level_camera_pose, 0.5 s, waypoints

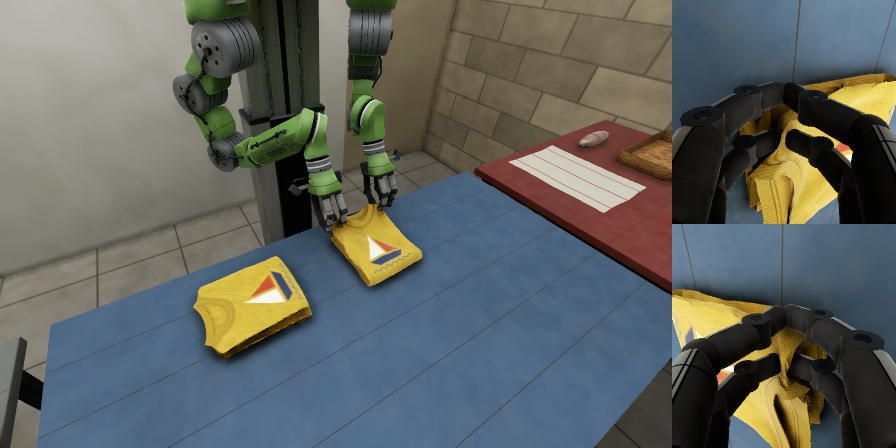R 5 542 598, 23 91 -35, -50 42 76, 0, tips 18 -4 147, 18 5 148, -18 8 145, -18 -8 145. L 150 542 693, 23 91 -35, 49 -42 -76, 0, tips 18 4 146, 18 -5 147, -18 -8 145, -18 8 145. Base. Camera 612, 2 67 74, 100 -2 0
R501635400523591465450542576000t500500500i500500500m500500500r500500500 L537635423523591465549458424000t500500500i500500500m500500500r500500500 B500500500

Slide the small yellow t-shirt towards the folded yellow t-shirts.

R499640403524590464451543576000t500529479i500456465m500462474r500537475 L536640426524590464549457424000t500470480i500541468m500537474r500463474
